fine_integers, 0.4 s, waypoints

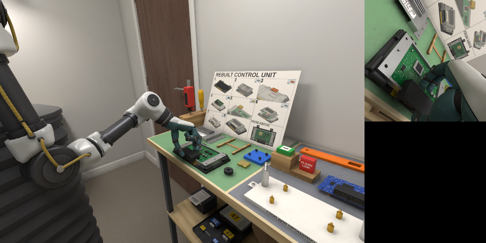R 410 -368 43, -15 -35 -92, 92 -39 0, 46, tips 14 16 124, 24 77 125, 6 77 126, -10 42 59, -22 40 54. Base. Camera -78 -693 356, 78 54 -32, 55 -83 -9
41004,-36805,4297,24061,15879,-4779,4554,1449,1622,12447,2405,7654,12533,630,7699,12565,-1034,4163,5935,-2201,4046,5408,0,0,0

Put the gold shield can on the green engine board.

41071,-36715,6598,24058,15872,-4767,4469,1458,1650,12446,2403,7722,12530,627,7769,12561,-1028,4109,6461,-2180,3983,5832,-1,2,1
